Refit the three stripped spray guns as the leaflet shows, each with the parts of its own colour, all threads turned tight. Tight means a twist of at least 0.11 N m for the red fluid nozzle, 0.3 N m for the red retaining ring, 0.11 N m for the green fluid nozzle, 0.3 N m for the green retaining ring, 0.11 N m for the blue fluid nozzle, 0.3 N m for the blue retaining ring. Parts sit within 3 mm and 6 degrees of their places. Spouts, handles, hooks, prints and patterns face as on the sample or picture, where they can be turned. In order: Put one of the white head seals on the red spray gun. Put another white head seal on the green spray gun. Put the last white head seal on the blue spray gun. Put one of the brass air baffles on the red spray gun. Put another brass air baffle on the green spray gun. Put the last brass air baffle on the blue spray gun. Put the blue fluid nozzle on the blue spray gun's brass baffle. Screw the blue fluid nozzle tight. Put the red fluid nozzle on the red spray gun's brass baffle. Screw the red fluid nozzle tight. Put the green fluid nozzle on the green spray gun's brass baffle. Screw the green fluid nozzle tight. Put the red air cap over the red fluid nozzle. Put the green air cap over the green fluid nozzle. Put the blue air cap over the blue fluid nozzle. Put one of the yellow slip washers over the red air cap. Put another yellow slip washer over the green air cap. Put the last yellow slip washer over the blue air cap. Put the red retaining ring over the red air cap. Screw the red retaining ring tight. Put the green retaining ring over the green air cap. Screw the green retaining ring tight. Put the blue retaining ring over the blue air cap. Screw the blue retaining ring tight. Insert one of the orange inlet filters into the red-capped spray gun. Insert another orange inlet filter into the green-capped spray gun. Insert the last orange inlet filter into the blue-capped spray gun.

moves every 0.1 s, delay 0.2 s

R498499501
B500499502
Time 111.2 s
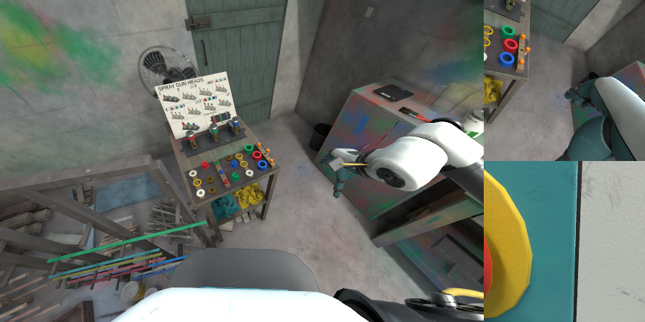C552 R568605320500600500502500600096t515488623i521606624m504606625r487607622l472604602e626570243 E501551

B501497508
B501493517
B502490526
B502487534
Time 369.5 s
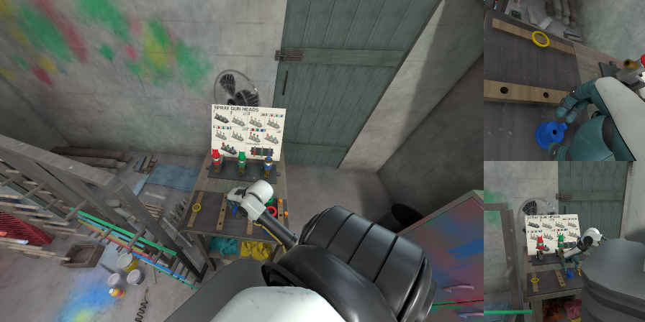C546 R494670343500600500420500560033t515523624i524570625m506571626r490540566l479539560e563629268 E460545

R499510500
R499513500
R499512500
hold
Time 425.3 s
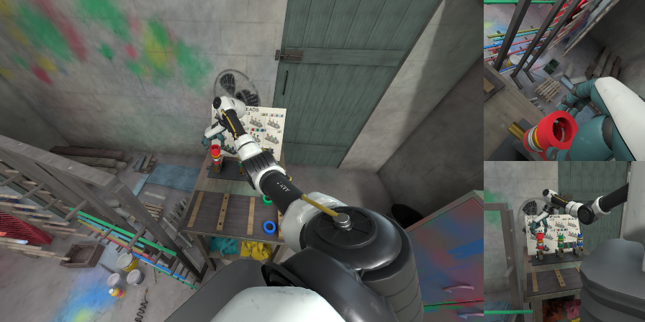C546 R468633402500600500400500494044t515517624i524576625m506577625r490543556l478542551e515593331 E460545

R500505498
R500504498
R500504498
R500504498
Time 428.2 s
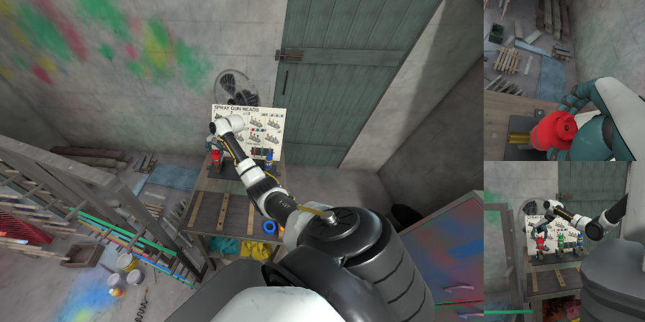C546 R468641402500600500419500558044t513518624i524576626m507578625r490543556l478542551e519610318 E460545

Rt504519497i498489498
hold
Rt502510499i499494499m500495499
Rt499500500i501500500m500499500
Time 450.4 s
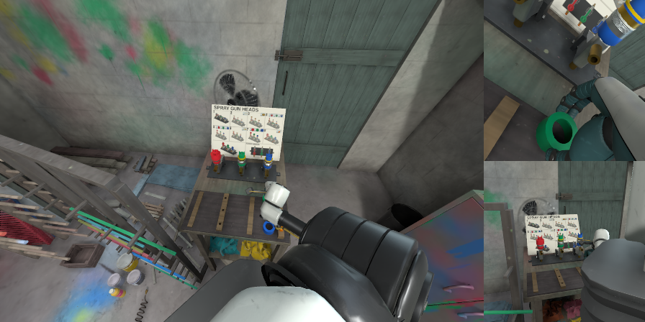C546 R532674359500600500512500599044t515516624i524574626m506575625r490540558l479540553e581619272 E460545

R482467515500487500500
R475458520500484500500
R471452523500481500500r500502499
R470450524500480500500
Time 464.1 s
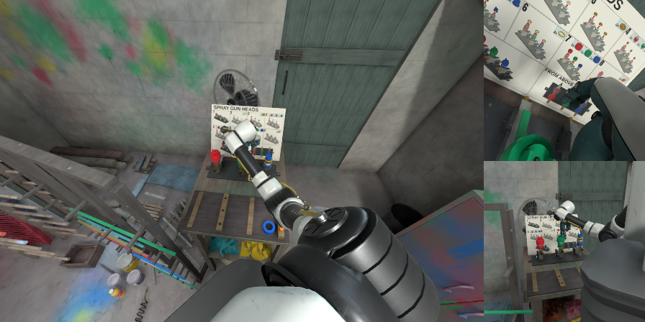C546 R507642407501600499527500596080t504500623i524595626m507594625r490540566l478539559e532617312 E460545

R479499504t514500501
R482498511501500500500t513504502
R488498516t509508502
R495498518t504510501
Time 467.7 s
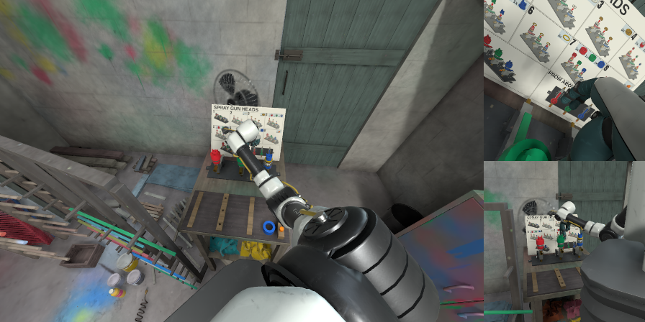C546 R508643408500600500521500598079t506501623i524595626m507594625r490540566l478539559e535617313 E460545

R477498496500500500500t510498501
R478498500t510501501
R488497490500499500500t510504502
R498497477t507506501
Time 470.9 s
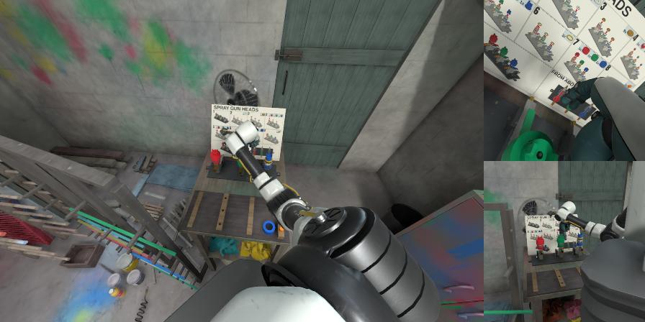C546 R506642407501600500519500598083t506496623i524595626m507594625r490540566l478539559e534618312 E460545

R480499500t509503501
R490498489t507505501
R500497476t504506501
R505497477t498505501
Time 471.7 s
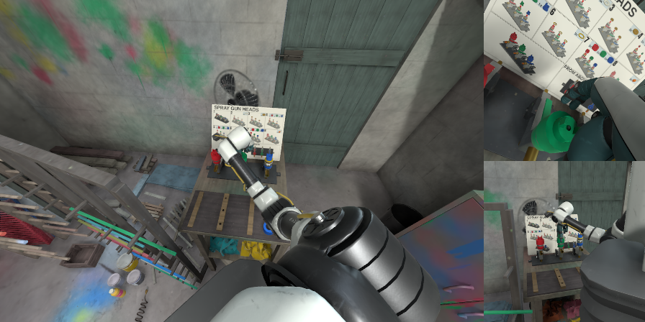C546 R500642399500600500519500598081t516498624i524595626m507594625r490540566l478539559e531621307 E460545

hold
R499498499500491500500t500506500i500495500m500494500
R500497499500482500500t500511500i500489500m500489500
R500497499500472500500t500504500i500498500m500498500
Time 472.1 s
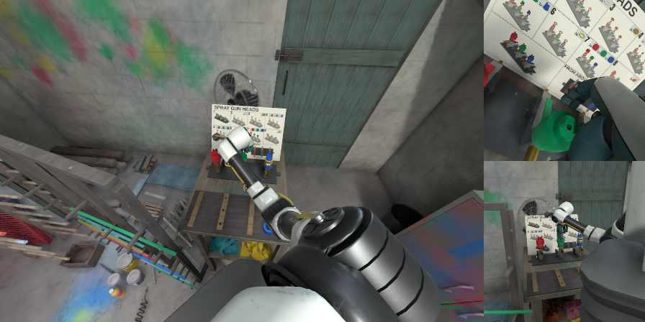C546 R500642399500600500519500598080t515499624i524595626m507594625r490540566l478539559e532621307 E460545

R500498499500466500500t500506500i500498500m500498500r500500499l501501500
R500498498500463500500i500496500m500497500r500501500
R500498498500462501500t500503500i500497500r500501500
R499497498500462501500i500496500m500497500r500500501
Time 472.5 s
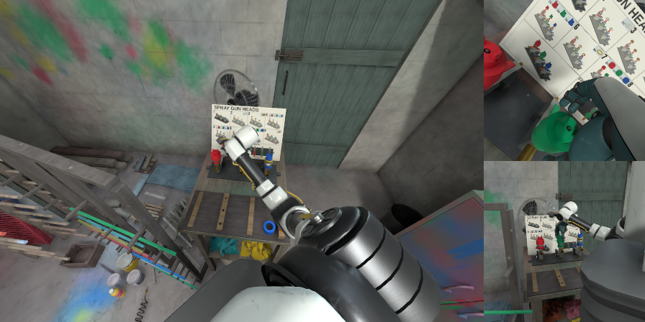C546 R500642399501600500481500598065t515508624i524588626m507588625r490540566l479539559e544619309 E460545

R499497499500463501500t500506500i500498500m500497500r500500499
R499497499500468500500t500501500m500499500r500499500
R500497499500474500500t500499500
R500497499500485501500
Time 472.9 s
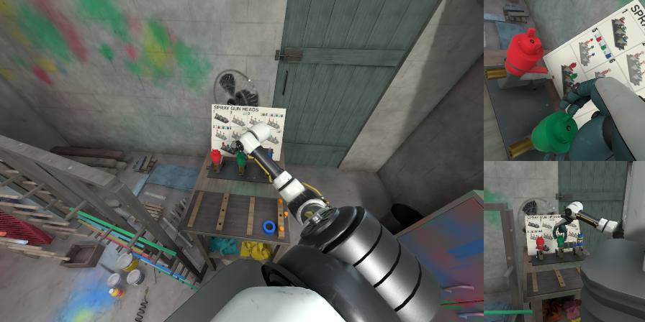C546 R500642399501600500436500577056t515513625i524584626m506583625r490541566l479539559e554613313 E460545

R500498499500493501500
hold
hold
hold
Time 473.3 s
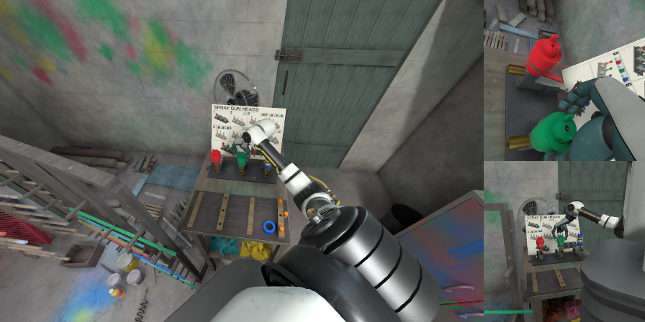C546 R500642399500600500422500563058t515511624i524584626m506583625r490540566l479540559e556610315 E460545

R499499499t500512500i500489500m500488500
R499500499
Rt500511500i500488500m500489500
Rt500508498i500499499m500498498r500501499
Rt502521495i499494498m499492496r500500497l500500498
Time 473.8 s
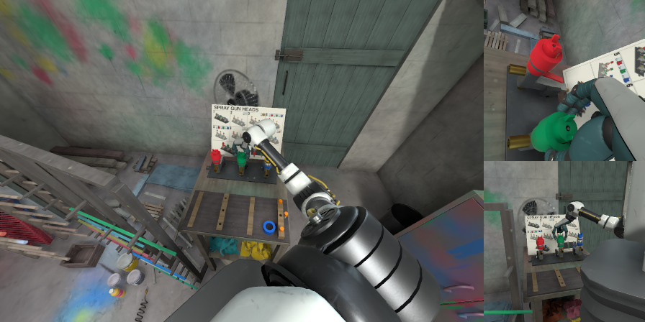C546 R500642399500600500423500563045t515515625i524575626m506576626r490540566l479540559e555611315 E460545

Rt503534491i498488497m499486495
Rt503534491i498487497m500485495r500500497l500500497
Rt503535490i498484496m500482495r500500497
Rr500500497l501501498
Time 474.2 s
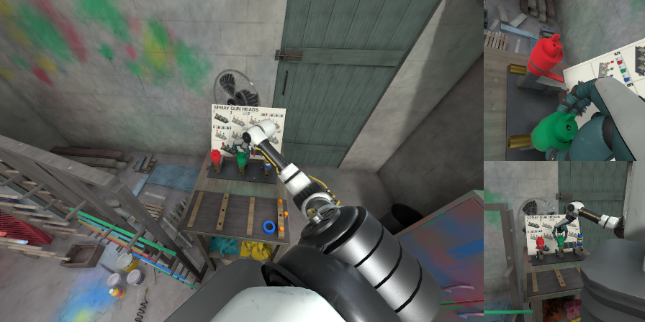C546 R500642399500600500423500563043t515517624i524575625m506576625r490540563l479540557e555611315 E460545

R499498499500505500500r500500497l501501498
R499498499500514500500r500500497l500501498
R499498499500522500500
R499498500500525500500r500501498l500500498
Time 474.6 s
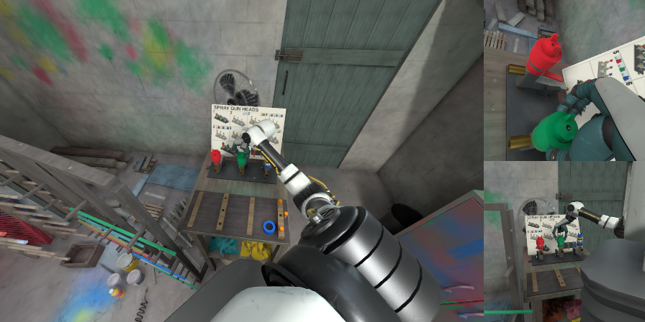C546 R500642398500600500428500569043t514517624i524574625m506576625r491540559l479541554e555612314 E460545

R500498500500526500500
R500498500501526499500t508535490i498485497l500501498
R500498500501526499500r499501499
R500498500500526499500t511535490
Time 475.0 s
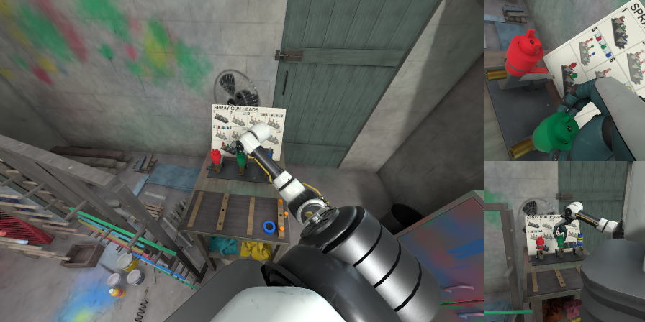C546 R500642399500600500454500589043t510517624i524574625m507576625r491541557l479541552e550616311 E460545

R501498500500523500500
R501498499500517500500t514536490m499481494r500501499
R501498499500513500500
R501498499500510499500
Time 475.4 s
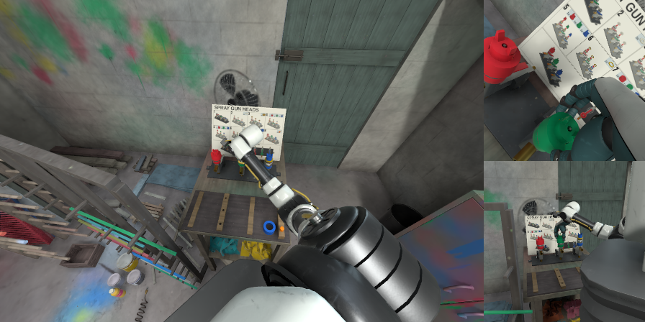C546 R500642399500600500480500598042t508517624i525573625m507576625r490542557l478542551e543620308 E460545

R500498498500497500500t517536489r500501499
hold
Rt519536489i496485496
hold
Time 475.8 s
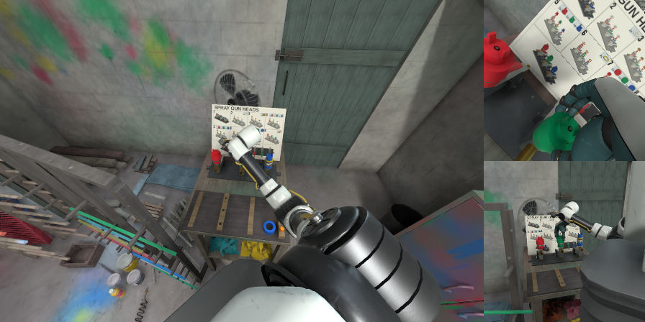C546 R500642399500600500480500598043t510517624i526574625m507576625r490543556l478542551e543619308 E460545

hold
Rt511522496i497490498m499488497
Rt502504500i500498500m500498500
Rt500498500i500502500m500502500
Rt500497500i500504500m500503500
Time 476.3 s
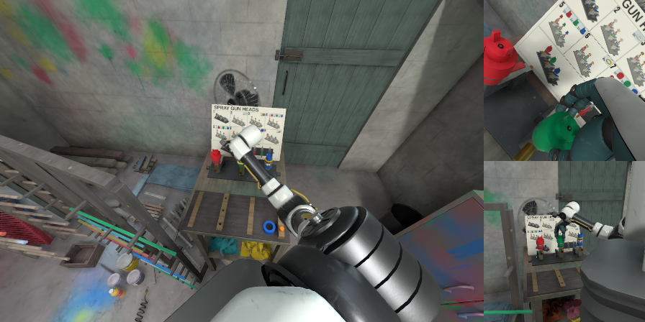C546 R500642399500600500480500598044t510516624i526574625m507577626r490543556l478542551e543619308 E460545

Rt501492500i500508500m500507500r500499501l500499501
Rt503492500i499509500m500509500r500499502
Rt504496500i498505500m499504499r500500505l501498505
Rt503500500m499499499r500499504l500499504
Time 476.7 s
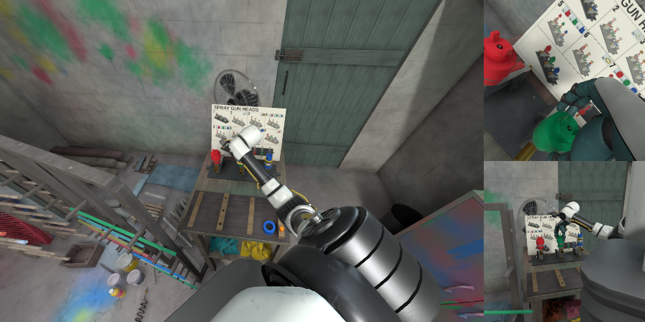C546 R500642398500600500481500598059t511509624i526582625m507584626r490542557l478541552e543620308 E460545

Rt502502500r500499507l501498504
Rl501498503
Rr500499504l501499503
hold
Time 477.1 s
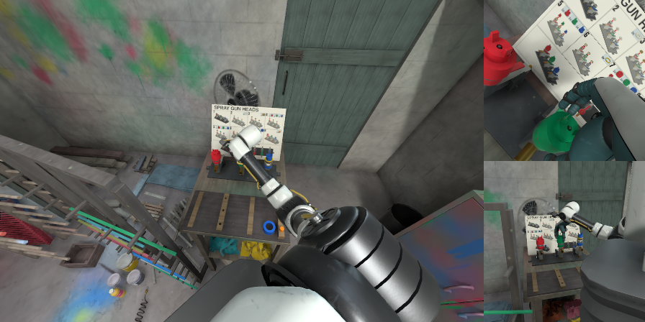C546 R500642398500600500481500598059t515509624i524584625m506584625r490541564l479538557e542620308 E460545

hold
R502491499l500501501
R507485499
R519481498
R528482496
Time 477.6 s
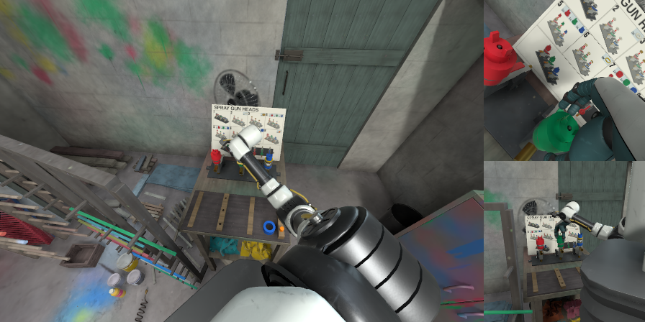C546 R500641399500600500481500598059t515510624i524584625m506583625r490540566l479539559e544619309 E460545

R529486495
R522490494
R512495495
hold
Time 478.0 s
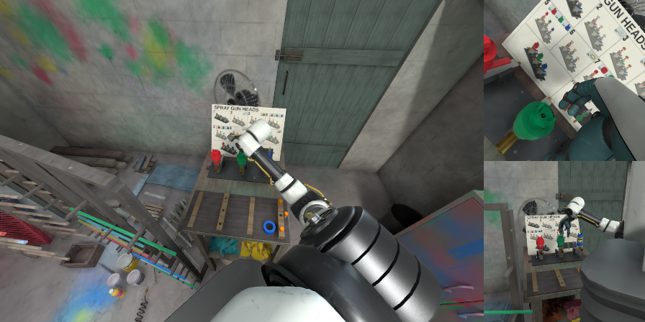C546 R510635398500600500481500598059t515510624i524584625m506583625r490540566l479539560e559613310 E460545

hold
hold
hold
hold
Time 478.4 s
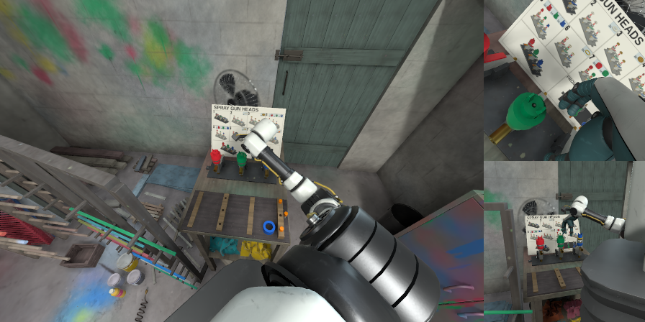C546 R512634397499600500481500598059t515510624i524584625m506583625r490540566l479539560e561612310 E460545

B499500500
B491501500
B476503501
R501496496 B461504501
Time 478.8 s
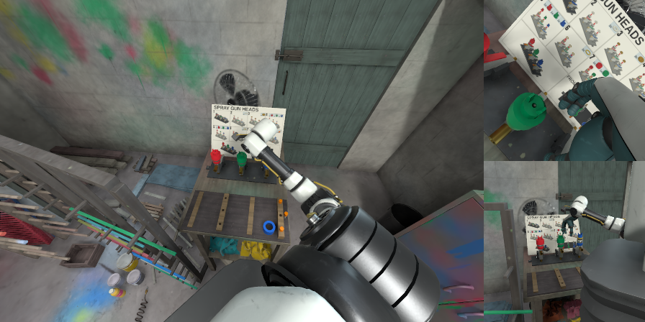C546 R512635396500600499481501598059t515510624i524584625m506583625r490540566l479539560e562612309 E460545

B450505501
B447506501
B453506501
B465504501
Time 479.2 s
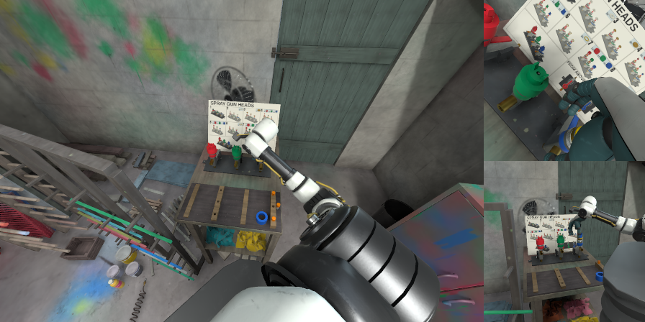C546 R513634396500600500481500598059t515510624i524584625m506583625r490540566l479539560e563612310 E460545

B481502500
hold
hold
hold
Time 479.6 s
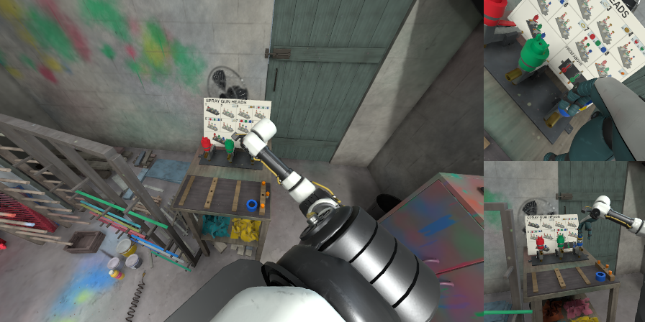C546 R511634399499600500481500598059t515510624i524584625m506583625r490540566l479539560e558613313 E460545

hold
hold
hold
hold
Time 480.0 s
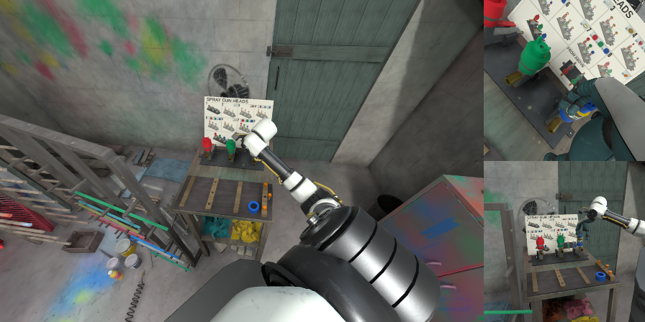C546 R512635397500600499481500598059t515510624i524584625m506583625r490540566l479539560e561612310 E460545

hold
hold
hold
hold
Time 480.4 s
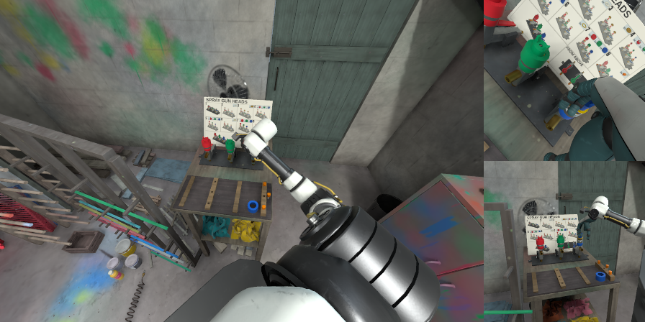C546 R512634397500600500481500598059t515510624i524584625m506583625r490540566l479539560e561612310 E460545

hold
hold
hold
hold
hold
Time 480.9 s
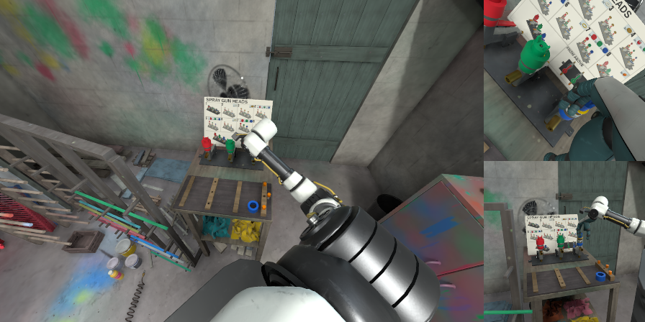C546 R512634397500600500481500598059t515510624i524584625m506583625r490540566l479539560e561612310 E460545

R500505490t500504500i500498500m500499500
R501512480500499500500t501510500i499495500m500496500r500501499l500500499
R502522466500498500500t500504500i500498500m500498500r500501500l501500500
R502528457500497500500t500498500r500500501l500500501
R502534450500496500500l500500501
R502537447500494500500
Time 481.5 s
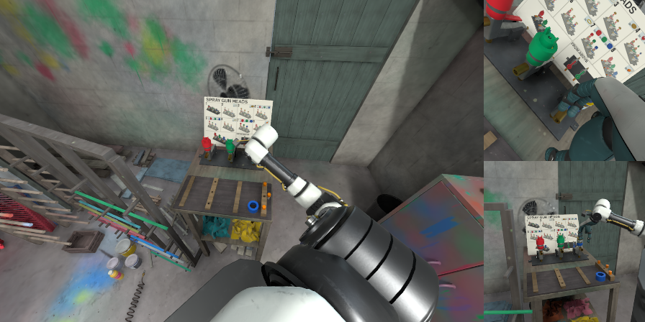C546 R513641388500600500480500598050t515516624i524581625m506581625r490541565l479539559e569614302 E460545

R501538444500490500500t500499500
R500537444500487500500
R500535447500483500500
R500532452500481500500
